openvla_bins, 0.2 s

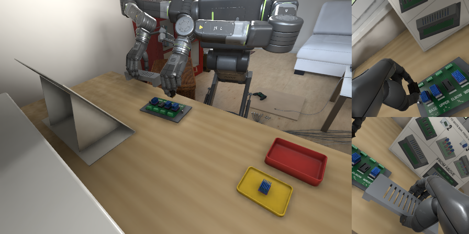R -160 -206 822, 8 79 60, -54 55 -64, 46, tips 15 17 124, 21 77 125, 4 78 125, -12 78 121, -27 75 110. L -17 -98 669, 8 80 60, 55 -54 64, 11, tips 15 -29 124, 16 -64 125, 7 -45 63, -10 -42 56, -22 -40 51. Camera 430, -8 -79 -60

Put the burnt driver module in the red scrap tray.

128 128 128 128 128 128 81 128 128 128 128 128 128 128 128 128 128 128 128 128 128 128 156 141 109 128 130 130 0 128 128 128 128 128 128 128 128 128 128 127 127 128 127 128
